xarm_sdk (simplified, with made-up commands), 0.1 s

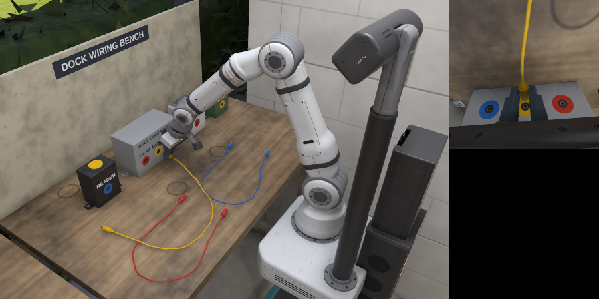R 601 89 940, 43 2 -90, -4 100 0, 13. Camera -219 873 1761, 48 -65 -58, -81 -59 -1
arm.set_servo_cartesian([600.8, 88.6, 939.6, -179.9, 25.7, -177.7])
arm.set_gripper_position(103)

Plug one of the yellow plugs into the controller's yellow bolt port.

arm.set_servo_cartesian([608.1, 88.9, 939.4, -180.4, 25.7, -178.0])
arm.set_gripper_position(2)
